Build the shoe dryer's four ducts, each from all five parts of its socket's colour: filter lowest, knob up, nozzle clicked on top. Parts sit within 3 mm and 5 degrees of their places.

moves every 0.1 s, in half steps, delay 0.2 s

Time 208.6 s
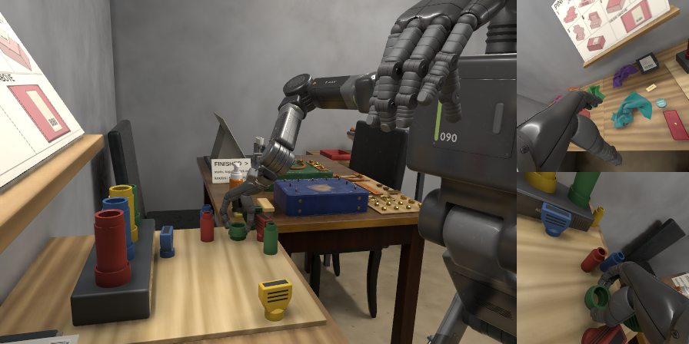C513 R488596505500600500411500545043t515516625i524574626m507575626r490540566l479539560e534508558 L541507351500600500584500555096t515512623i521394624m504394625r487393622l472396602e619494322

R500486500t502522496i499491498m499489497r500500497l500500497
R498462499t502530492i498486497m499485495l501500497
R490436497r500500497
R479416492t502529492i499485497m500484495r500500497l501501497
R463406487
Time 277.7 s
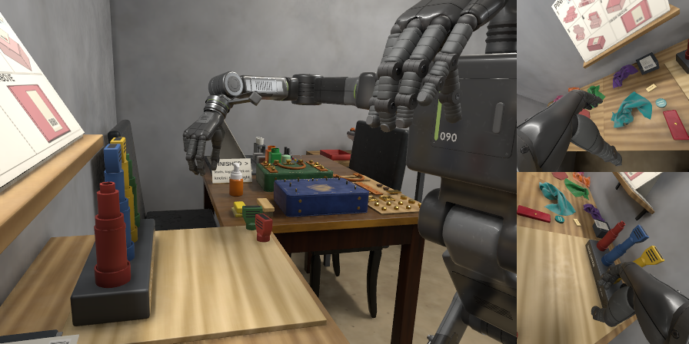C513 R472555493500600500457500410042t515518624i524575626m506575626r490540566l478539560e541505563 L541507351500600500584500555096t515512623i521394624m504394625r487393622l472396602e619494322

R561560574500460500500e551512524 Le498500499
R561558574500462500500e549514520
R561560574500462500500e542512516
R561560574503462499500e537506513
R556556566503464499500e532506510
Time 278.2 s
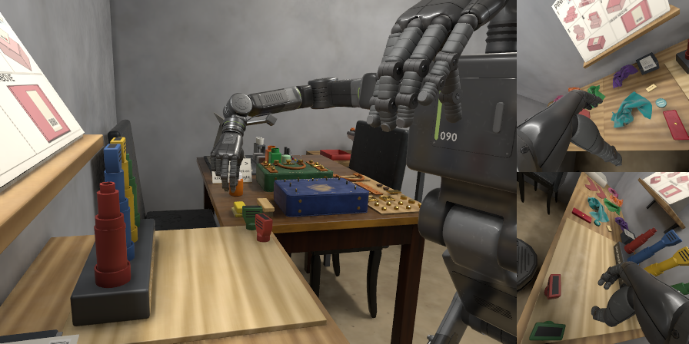C513 R487571511500600499488499401042t515518624i524575626m506575626r490540566l478539560e554508569 L541507351500600500584500555096t515512623i521394624m504394625r487393622l472396602e619494322

R546548556500470500500
R533540538500480500500
R522532525500488500500
R510516511
hold
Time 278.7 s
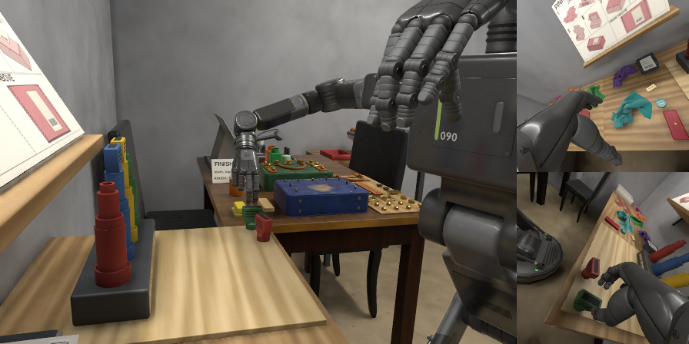C513 R497583524500600499510499400042t515518624i524575626m506575626r490540566l478539560e559509571 L541507351500600500584500555096t515512623i521394624m504394625r487393622l472396602e619494322

R499498497501498498500
hold
hold
R501498498
hold
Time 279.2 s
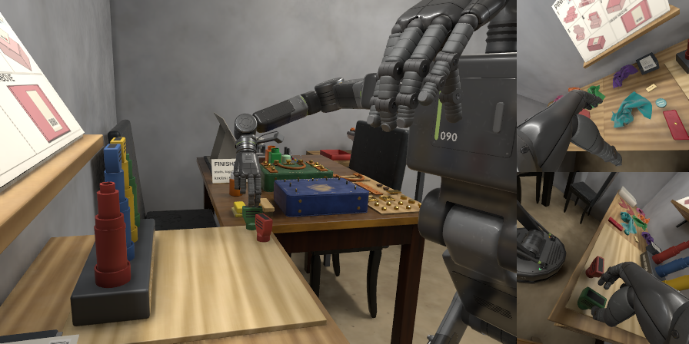C513 R497583525500600500512500401042t515518624i524575626m506575626r490540566l478539560e559509571 L541507351500600500584500555096t515512623i521394624m504394625r487393622l472396602e619494322

hold
R499498497
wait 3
R501512498t500503500i500497500m500497500
R501526498t500505500i500494500m500495500
R501530498m500495500
R500522500t500504500i500494500m500495500
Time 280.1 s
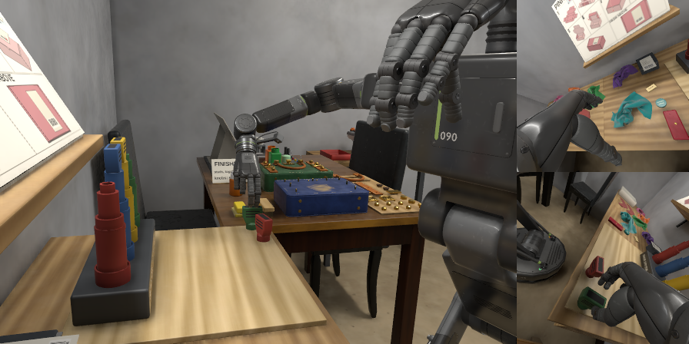C513 R497585525501600500512500401039t515520624i524574626m506574626r490540566l478539560e557509571 L541507351500600500584500555096t515512623i521394624m504394625r487393622l472396602e619494322

R498510499t500504500i500494500m500495500
R501502498i500494500m500495500
Rt500504500i500494500m500494500
Rt500504500i500494500m500494500
Rt500499500i500499500m500494500
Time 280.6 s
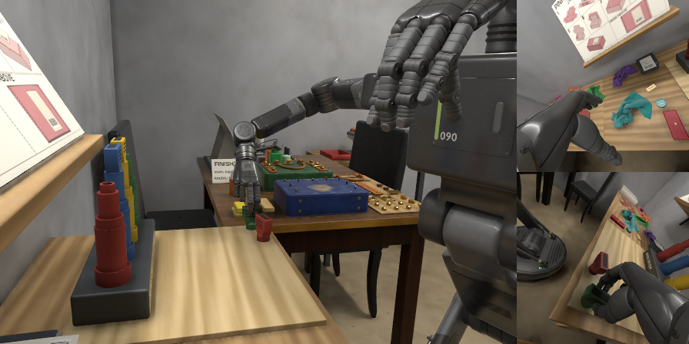C513 R497589525500600500512500401025t515525624i524565626m506566626r490540566l478539560e556509570 L541507351500600500584500555096t515512623i521394624m504394625r487393622l472396602e619494322

Rt501508498i499495498m500497498
Rt502524493i498489496m500491495r500500497l501500498
R491488495502504501500t504538485i497483493m499486492
R479470488502512501500t505539483i497481493m499483492r500500497l501500497
R462448477500522500500t505539483i497480492m499482491r500500497l501500497
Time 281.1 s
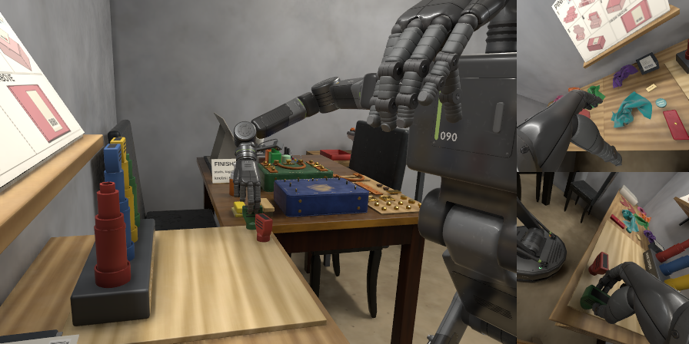C513 R497589525500600500511500401021t515526624i524562625m506562625r490540565l479539559e556509570 L541507351500600500583500555096t515512623i521394624m504394625r487393622l472396602e619494322

R444432469500530500500i497479492r500500497
R433422464500536500500r500500497l500500498
R428418461500540500500r500500497l500500498
R426418460499540502500
R426420460500540500500i495481492r500501497l500501498
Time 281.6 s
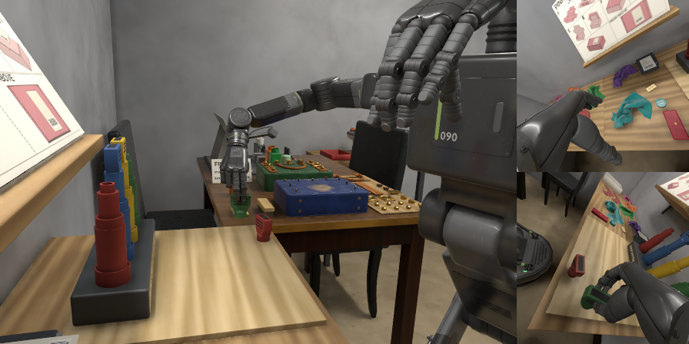C513 R485575519500600500488500401019t514527624i526561626m508562625r490540560l479539555e553507569 L541507351500600500584500555096t515512623i521394624m504394625r487393622l472396602e619494322

R423418461500542500500
R425420462502542501500
R426420460501542503500t507539482r499501499l500501498
R424418459500542500500
R426420460500540500500
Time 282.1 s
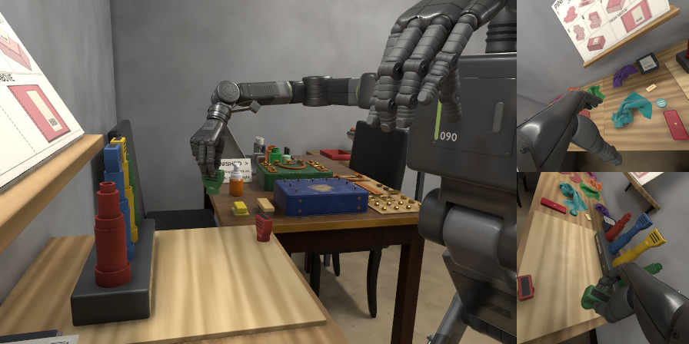C513 R466555509500600500455500411020t514527624i524561626m507562625r490541557l479540552e542505564 L541507351500600500584500555096t515512623i521394624m504394625r487393622l472396602e619494322

R428420461500540500500r500502499
R428422461501542503500
R428426461499542502500
R426428460500542500500e439472442 Le502500501
R426434460500540500500e440468436
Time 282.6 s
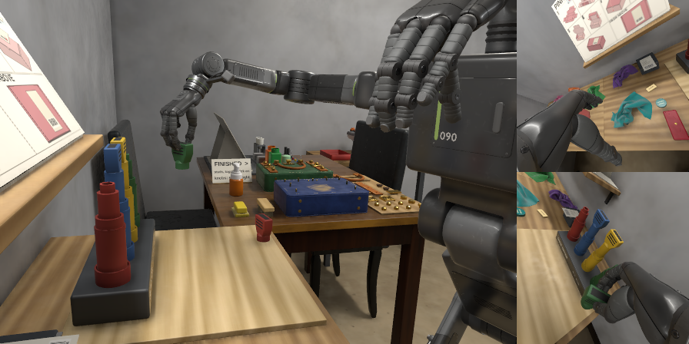C513 R447536499500600500427500432019t515527624i524561626m507562625r490543556l478541551e528502554 L541507351500600500584500555096t515512623i521394624m504394625r487393622l472396602e619494322

R426438460502540501500e445464432
R428450461502542501500e446464426
R429466462502540501500
R434492465502538501500
R451516473501528503500
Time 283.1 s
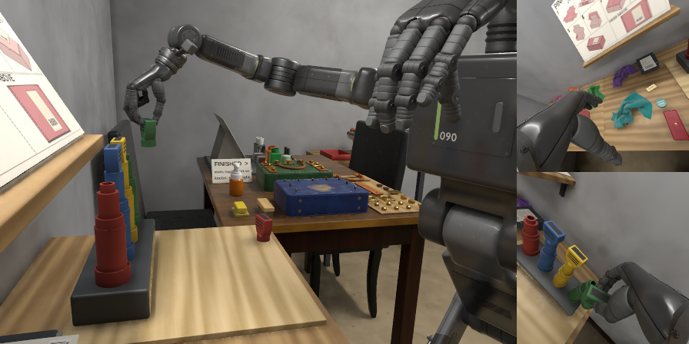C513 R428522490501600500408500461019t515527624i524561626m507562625r490543556l478541551e514493536 L541507350500600500583500555096t515512623i521394624m504394625r487393622l472396602e619494322

R473532484501516503500
R491530495
R502516501500502500500
hold
hold
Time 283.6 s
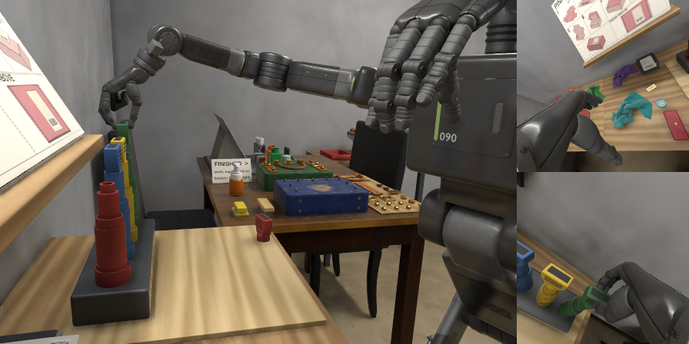C513 R419527485500600500403500477019t515527624i524561626m507562625r490543556l478541551e510494529 L541507351500600500584500555096t515512623i521394624m504394625r487393622l472396602e619494322

hold
hold
R503496499
R504494500
hold
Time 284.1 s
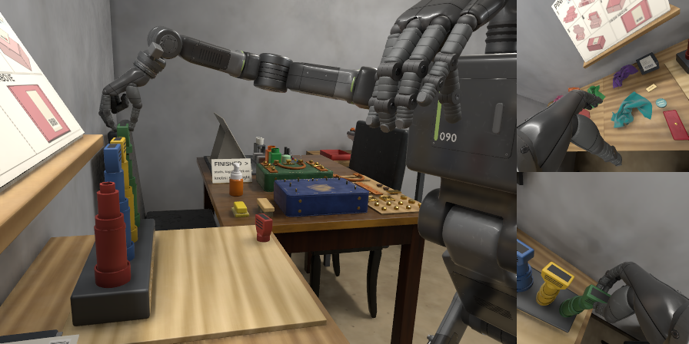C513 R419527485500600500403500477019t515527624i524561626m507562625r490543556l478541551e510494529 L541507350500600500583500555096t515512623i521394624m504394625r487393622l472396602e619494322

hold
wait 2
R499498502500508500500
R493498503500516500500
R495498501500516500500t508539482l500501500
R500500500
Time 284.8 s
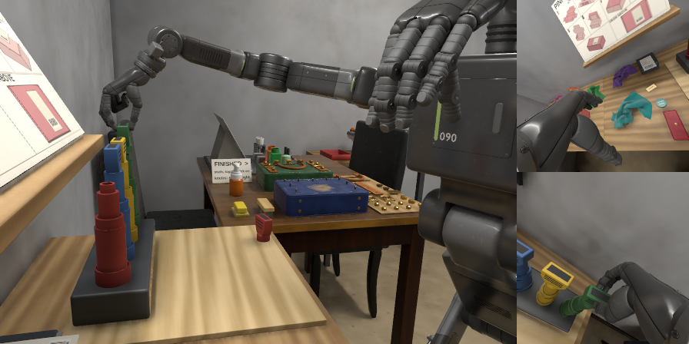C513 R419527485500600500402500480019t515527624i524561626m507562625r490543556l478541551e510494528 L541507351500600500584500555096t515512623i521394624m504394625r487393622l472396602e619494322

R503500499
hold
R503500499
R503504499
R503508499t504539482i496479491m498483492
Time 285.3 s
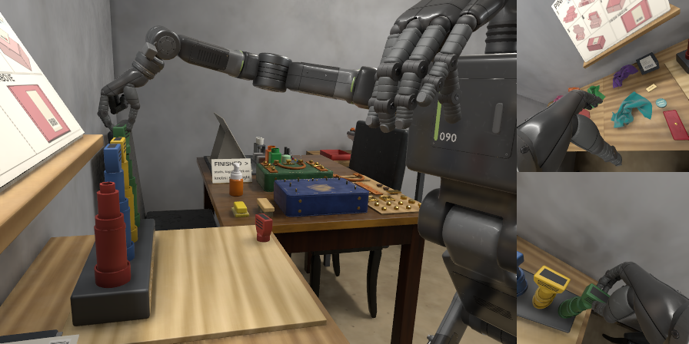C513 R418528486500600500401500486019t518527624i524562626m507562625r490543556l478542551e510494528 L541507351500600500584500555096t515512623i521394624m504394625r487393622l472396602e619494322

R504508500
R505510499
R503514499
R502518501t504538483
R503522502
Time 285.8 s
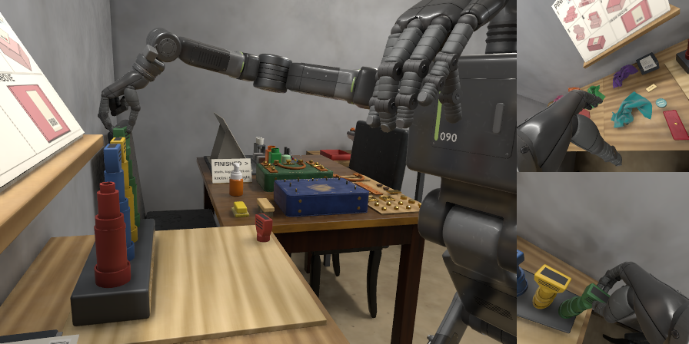C513 R418529485500600499401500486019t517528624i524563626m507562625r490543556l478542551e510494528 L541507350500600500584500555096t515512623i521394624m504394625r487393622l472396602e619494322

R503526502
R502530504503502499500
R501534505t502537483m499482491
R501538505
R501540505
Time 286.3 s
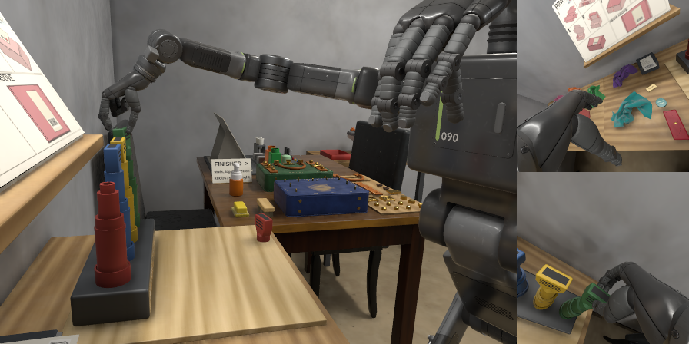C513 R419529485499600499401499486019t517529624i524564626m507563625r490543556l478542551e510495528 L542507350500600500584500555096t515512623i521394624m504394625r487393622l472396602e619494322

R501526503
R502526504
R502528504
R501530503
hold
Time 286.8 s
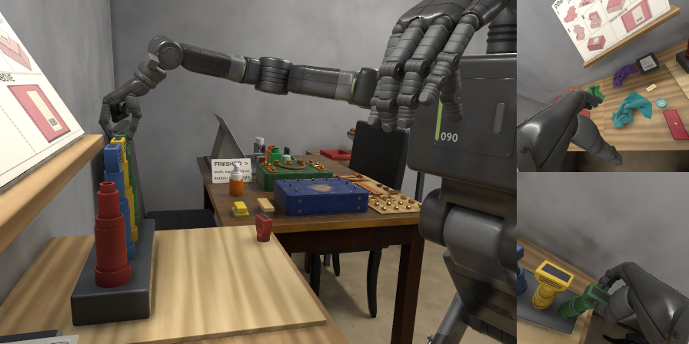C513 R419533486499600499401499486019t516528624i524562625m508562625r490543556l478542551e510496529 L542507350500600500584500555096t515512623i521394624m504394625r487393622l472396602e619494322

hold
R501518503t502527490i498485495m498487495
R502506501t500508498i499496499m499496499
R503502499t500499500i500501500m500501500
R503498499t500499500i499502500
Rt500499500i500502500m501502500
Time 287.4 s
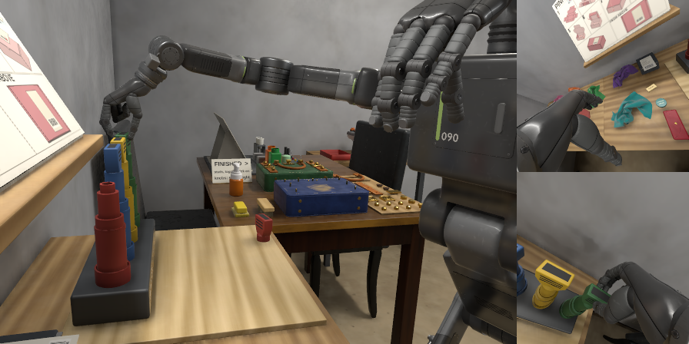C513 R419533485499600500401499487021t516526624i524562625m508563625r490543556l478542551e510496529 L541507350500600500584500555096t515512623i521394624m504394625r487393622l472396602e619494322

R504492500t500499500i500502500m500502500
R505472499t500495500i500507500m500507500r500499502l500499501
R507446500t500492500i500510500m499510500r500498504l500499503
R518422501500498500500t499495500m498508500r500497505l500498503e508472502
R536422505500496500500r500499506l501498506e515472518
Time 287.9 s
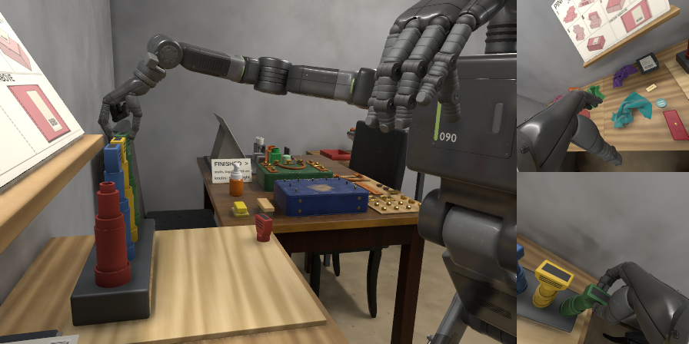C513 R419530486500600500401500486031t516522624i524568625m509568625r490542557l478542551e510495529 L541507351500600500584500555096t515512623i521394624m504394625r487393622l472396602e619494322

R566466511500492500500l501499504
R587522517500490500500r500500504
R597560521500490500500l500500502
R595570520500492500500r500500502
R596572515499490497500
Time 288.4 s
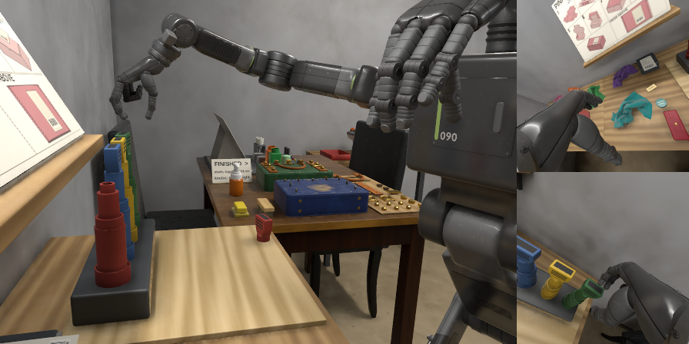C513 R432523488499600500402499481041t515519624i524575625m507574625r490541564l478540557e518496542 L541507350500600500584500555096t515512623i521394624m504394625r487393622l472396602e619494322

R596572515499490497500r500500501l501500501
R596572515498490499500
R595572517500490500500
R595572517501490498500l500500501
R595570517501490498500
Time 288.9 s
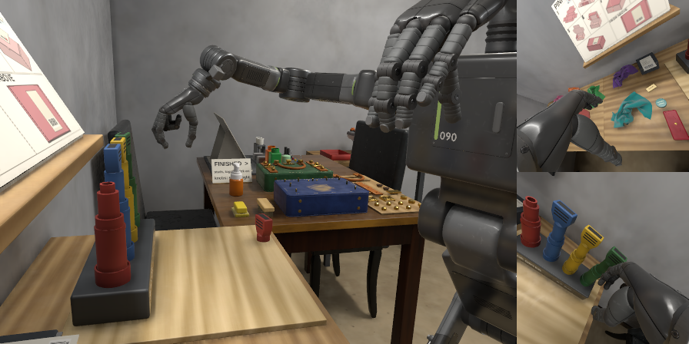C513 R455541493499600500404499473041t515519624i524575625m507574625r490540566l479539559e534504558 L541507350500600500584500555096t515512623i521394624m504394625r487393622l472396602e619494322

R592570518498490499500e573522541 Le498500499
R595572517498490499500e578520537
R595572517500490500500e578516533
R593568516500490500500e575508526
R592570518501490498500e575508522
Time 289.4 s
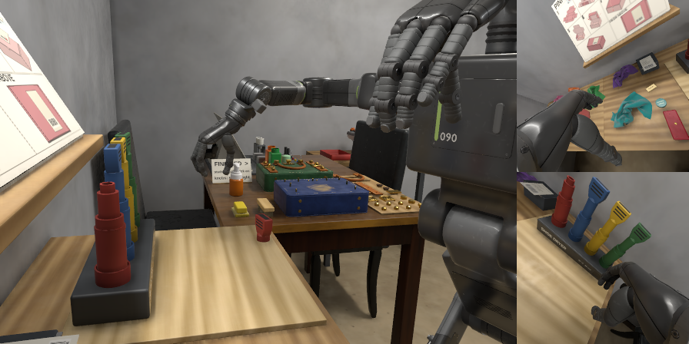C513 R478560498500600500406499465041t515519624i524575625m507574625r490540566l479539560e552508569 L541507351500600500584500555096t515512623i521394624m504394625r487393622l472396602e619494322

R590570517501492498500
R582566514500492500500
R571560510498492499500
R551548508
R533534503500496500500
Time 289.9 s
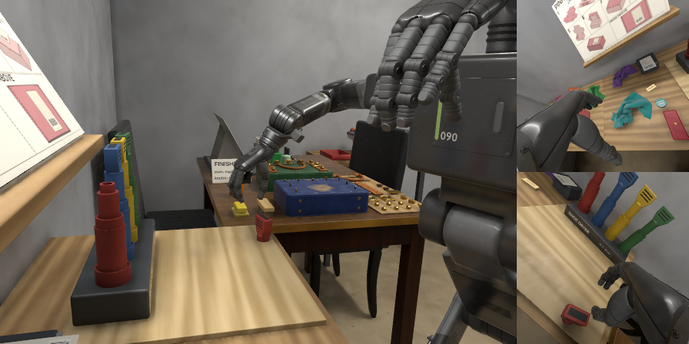C513 R500577502499600500409499458041t515519624i524575625m507574625r490540566l479539560e569509574 L541507351500600500583500555096t515512623i521394624m504394625r487393622l472396602e619494322

R513518501
hold
R498500499
hold
hold
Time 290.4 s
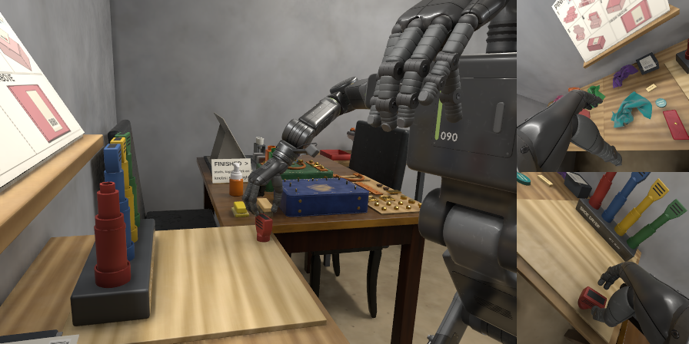C513 R506583503499600500410499456041t515519624i524575625m507574625r490540566l479539560e572509574 L541507351500600500584500555096t515512623i521394624m504394625r487393622l472396602e619494322

R501498498
hold
R499500497
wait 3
R499512497t500502500i500497500m500498500
R499526497t500504500i500495500m500496500e492512498
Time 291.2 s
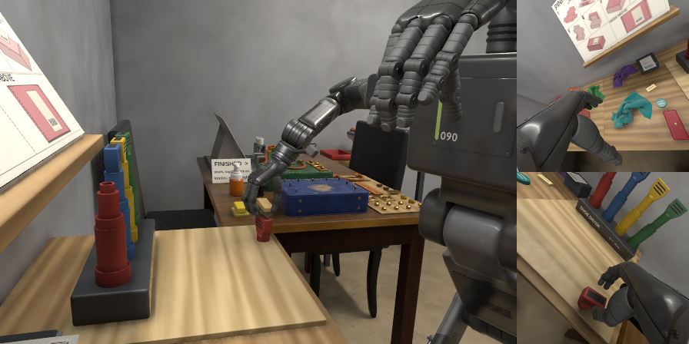C513 R505584503500600500410499456041t515519624i524575625m507574625r490540566l479539560e571509574 L541507351500600500584500555096t515512623i521394624m504394625r487393622l472396602e619494322

R500530500t500504500i500495500m500496500e490514497 Le497500501
R501522498t500504500i500495500m500496500e493512496
Rt500503500i500495500m500496500
Rt500503500i500495500m500496500
R499498497t500503500i500495500m500496500
